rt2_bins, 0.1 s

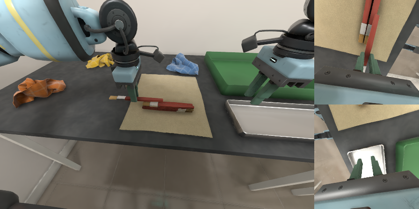R 512 -251 107, 0 0 -100, 100 0 0, 26. L 521 114 67, 0 0 -100, -100 -2 0, 15. Base. Head 6 46. Camera 254 8 311, 69 7 -72, 10 -100 0

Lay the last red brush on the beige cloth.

0 128 128 128 128 128 128 195 133 114 129 126 128 127 226 128 128 128 128 128
